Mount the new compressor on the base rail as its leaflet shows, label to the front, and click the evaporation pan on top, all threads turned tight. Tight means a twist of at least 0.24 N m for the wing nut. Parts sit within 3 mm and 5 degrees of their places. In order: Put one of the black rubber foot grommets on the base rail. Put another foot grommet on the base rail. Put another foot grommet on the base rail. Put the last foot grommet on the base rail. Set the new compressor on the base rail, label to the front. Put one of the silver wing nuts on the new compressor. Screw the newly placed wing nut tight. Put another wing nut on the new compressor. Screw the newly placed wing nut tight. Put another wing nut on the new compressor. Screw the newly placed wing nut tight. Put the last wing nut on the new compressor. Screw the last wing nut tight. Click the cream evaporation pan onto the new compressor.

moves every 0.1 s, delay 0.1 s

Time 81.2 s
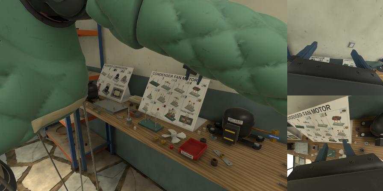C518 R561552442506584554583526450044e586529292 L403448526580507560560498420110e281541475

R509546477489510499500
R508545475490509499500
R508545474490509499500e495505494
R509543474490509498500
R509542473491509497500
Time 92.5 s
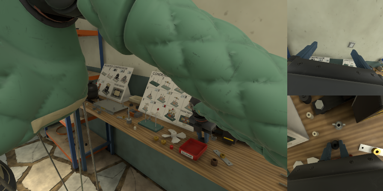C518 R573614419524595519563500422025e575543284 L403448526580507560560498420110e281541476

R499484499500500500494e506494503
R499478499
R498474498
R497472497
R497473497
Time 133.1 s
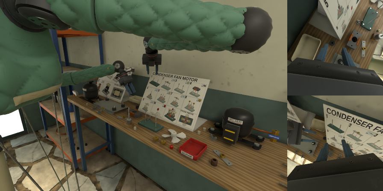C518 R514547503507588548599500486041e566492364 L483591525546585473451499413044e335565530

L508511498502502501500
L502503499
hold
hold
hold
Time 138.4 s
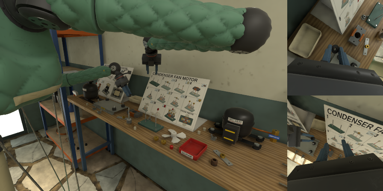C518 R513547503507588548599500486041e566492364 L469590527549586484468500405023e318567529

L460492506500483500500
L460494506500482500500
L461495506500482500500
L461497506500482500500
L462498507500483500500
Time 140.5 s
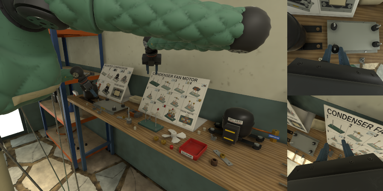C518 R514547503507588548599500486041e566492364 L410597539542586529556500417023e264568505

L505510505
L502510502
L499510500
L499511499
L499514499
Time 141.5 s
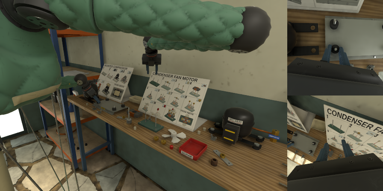C518 R514547503507588548599500486041e566492364 L413609541542586529556500417025e266571502

hold
hold
L499500500500500500504
hold
hold
L499500500500500500517
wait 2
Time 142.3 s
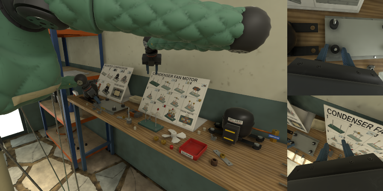C518 R514547503507588548599500486041e566492364 L413610541542586529556500417042e266572501

hold
R494499502499501500500 L498493499
R486500507498502500500 L498484499
R476502515496502500504 L497476502
R468504522494503501500 L495470504
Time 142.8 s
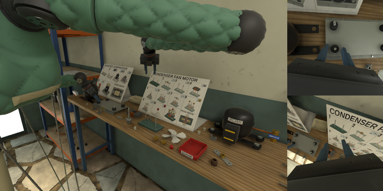C518 R508548507507589545599500484041e566495373 L412604541542586529556500417042e265570503

R461505526493505501508e494513563 L491466506499500500503
R458505528493506501500e490511568 L486464509499499500500
R456505527492506502503e486512568 L482462512500497500514
R455504527491507502500e482512570 L479457514500495501500
R456504527491507502504e478512568 L476456516500493501512
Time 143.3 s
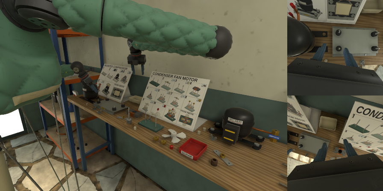C518 R486551522508595530596500473052e560501408 L405584547540586530559500420056e260562510

R457505527491507503500e475511564 L476457517499492501500
R456506527490507504504 L473461520499492501508
R457506527490507504500 L468472524500493501500
R458505527491507503504 L466482526500494500500
R457504526491507504500 L466490526499495500500
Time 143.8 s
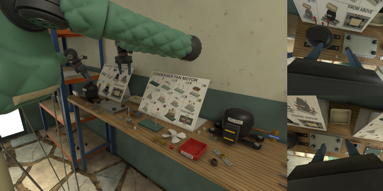C518 R462555538505599511592500460064e545506440 L388567560535587534570500429076e250549514

R457504526491507505504 L471495523500496501500
R458505527491507505500 L481496518
R458505527491507505504 L490497510
R457505527491507505500 L497498503500500500500
R456505527492508505503
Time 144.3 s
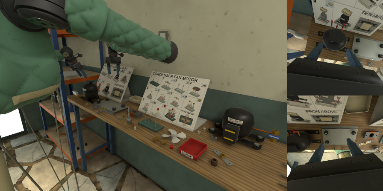C518 R438559554496600492585499448072e524512464 L379566569533587535572500431076e242541513

R456504527493508506500
R456504527493507506500
R456504527493506506500
R457504526494506505500
R457504527494506505500
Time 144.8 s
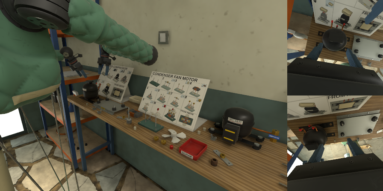C518 R413562570484596479578499437075e500516481 L379565569533587535572500431076e242542513

R458504526495505505500
R461503525496505505500
R467502520497504504500
R477501514499502502500
R488500508
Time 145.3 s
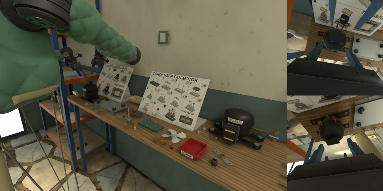C518 R394565583475593472573499431075e479517492 L379566569533587535572500431076e243542513

R497499502
hold
hold
L500499499
hold
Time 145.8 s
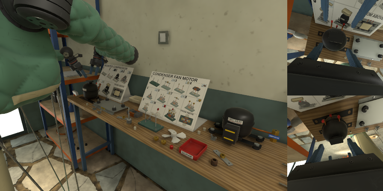C518 R393565584475593473573500431075e477517493 L379565568533587535572500431076e243542513

hold
R501498497 L501499498
hold
hold
hold
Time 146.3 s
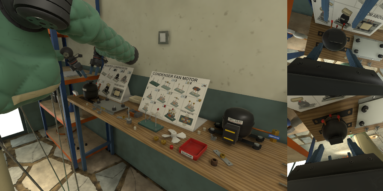C518 R393565583475593473573500431075e478517492 L379566568533587535572500431076e243542513

hold
R498507496 L503505501
R496515493 L506512504500499500500
R495517493500499500500 L507515506
R495515494 L507515506500499500500
R495514494500499500500 L506513504
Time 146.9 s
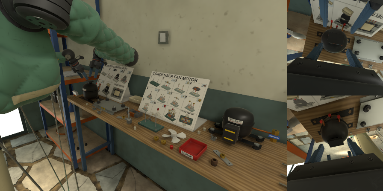C518 R391571582475593473573500432075e477520491 L381572571533588535573500432076e246546513

R496513494 L505512504501499500500
R497511494 L505511504
R498509495 L504509503
R498508496 L504507502
R498506496 L503505501
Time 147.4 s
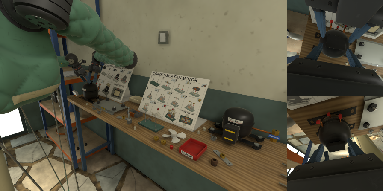C518 R389578579475593472574499433075e476524490 L384578574533587536574500433076e249550512

L502502500
hold
hold
R501498499500500501460 L500498498500500500460
R501498499500500501460 L500498499500500500460
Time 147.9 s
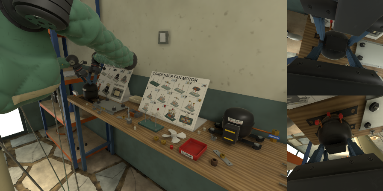C518 R389580579475593472574500433075e476524490 L384580574533587536574500433076e250550512

R500499498500500500460 L500498499500500500460
R500499498500500500460 L500498499500500500460
R500499498500500500490 L500498498500500500490
R500499498500500500490 L500498498500500500490
R500495498500500500490 L500495498500500500490
R500490498 L500490498
R500483498 L500483498
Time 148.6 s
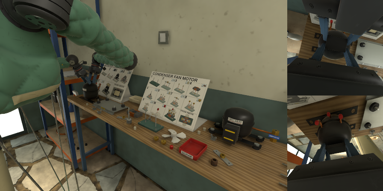C518 R389580579475593472574500433060e476525490 L384580574533587536574500433060e249550512

R500476498 L500476498
R500471498 L501471498
R501465498 L500466496
R501469498 L500470497
R501477500 L500478498
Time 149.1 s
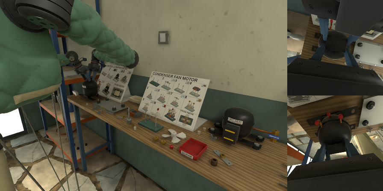C518 R389570579475593472574500433060e479520491 L384570574532588535574500433060e250547515

R501485500 L500487499
L500490499
hold
hold
hold
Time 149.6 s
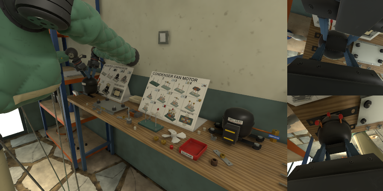C518 R389568579475593473574500432060e479519491 L384568574532588535574500433060e250547516

hold
hold
R501491498 L501492497
L501492497501500499500
hold
hold
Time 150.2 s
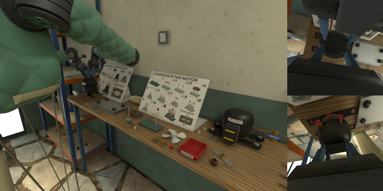C518 R389567579475593472574500433060e479519491 L385567574532588535574500433060e250547516

R503486494 L504487493
R508479489 L508480488
R514473484e507500497 L514474482
R518471480e513500494 L518472478
R524471475e521497491 L524472473
R529472472e527496488 L529472470
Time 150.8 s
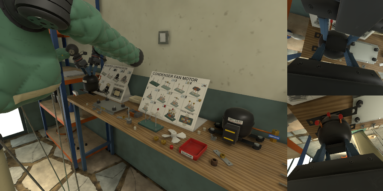C518 R395559571475593473574500433060e491519486 L391559567532588535574500433060e259550521

R534476469e530498484 L534477468501501498500
R536482469e532500480 L536482467
R538487469e532501478 L537488467
R539492468499500501500e533503475 L539492466501502499500
R539496467e532505472 L539497466e539508511
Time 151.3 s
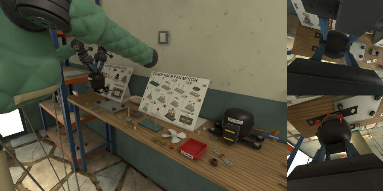C518 R414552555475593473574500432060e511519472 L410552550532588536574501433060e282560526

R537500468e529506472 L537500466e531497516
R535503469499500501500e527506471 L535503467e527489520
R531505471499500501500e524507472 L531505469e527494515
R526505475e520506475 L526506473e524492514
R521505480e514505481 L520505478e518493512
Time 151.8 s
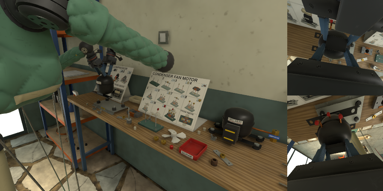C518 R433558538475593473573500432060e527523455 L429557534533588536574500432060e298558533

R515502485e510504486 L514502484e515498506
R510500489e506503491 L510500488e512504500
R505496494e502501497 L505496492501501499500e507502500
Re499500502 L501494496e502499501
Le501498502
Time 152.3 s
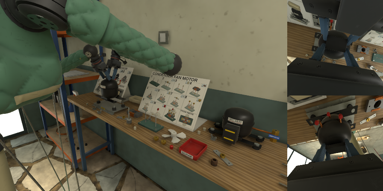C518 R440561533474593473573500431060e531525449 L435561528533588535573500432060e303558534

hold
R500493499
R500498499 L500498497
R500503499499500501500 L500503498
R500505499 L500505498
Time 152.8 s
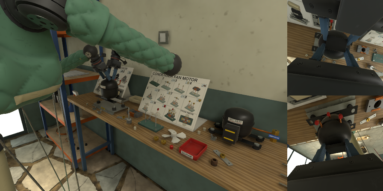C518 R439563533474593473573500431060e531526449 L435563528533588535573500432060e302559534

R500503499 L500504498
R500502499 L499502497501501500500
R500501499 L500501497
R500501499 L500501497
R500500499 L500501497501501499500
